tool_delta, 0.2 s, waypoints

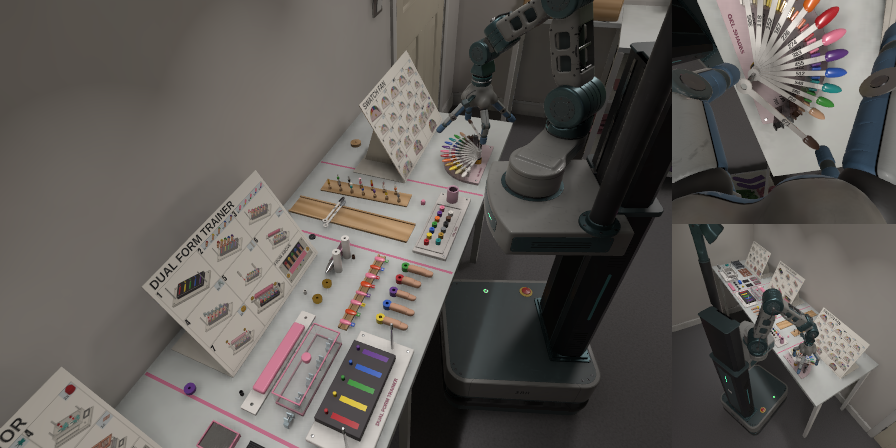R 385 831 1316, 0 100 0, -10 0 99, 132, tips 0 -75 157, 121 0 141, 0 76 157, -122 0 140. Base. Camera 1721, -7 68 73, 99 10 0

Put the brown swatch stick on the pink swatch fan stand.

R500501509500500499497t500501500i500500500m500499500r500500500 B500500500
